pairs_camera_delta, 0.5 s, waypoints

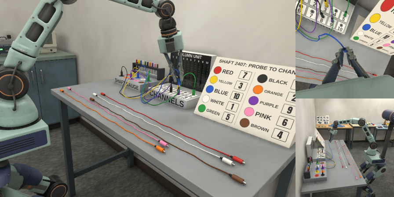R 131 -95 960, 24 86 44, 95 -14 -26, 13. Base. Camera 402, 3 -94 -33

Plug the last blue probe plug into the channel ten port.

position x=+42 y=-7 z=+77 rotation rx=+26.1 ry=+15.9 rz=+6.0 grip=-13 | base forward=+0 left=+0 turn_left=+0.0
